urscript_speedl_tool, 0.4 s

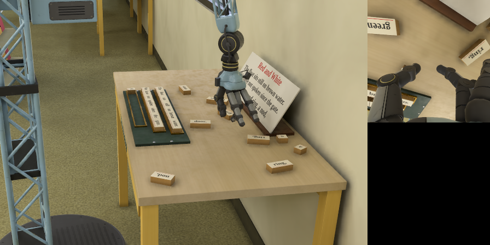R 186 682 1767, 2 100 -2, 54 -3 -84, 39, tips 0 -32 176, 30 125 157, 0 30 178, -30 117 163. Base. Camera 754, 1 38 93, 100 -2 0

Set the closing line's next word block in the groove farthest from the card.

speedl(in_tool([0.073, 0.254, 0.034, -0.01, -0.06, 1.21]), a=5)
rq_move(190)
set_thumb([0.000, 0.000, 0.000])
set_index([0.000, 0.000, 0.000])
set_middle([0.000, 0.000, 0.000])
set_ring([0.000, 0.000, 0.000])
set_base([0.000, 0.000, 0.000])
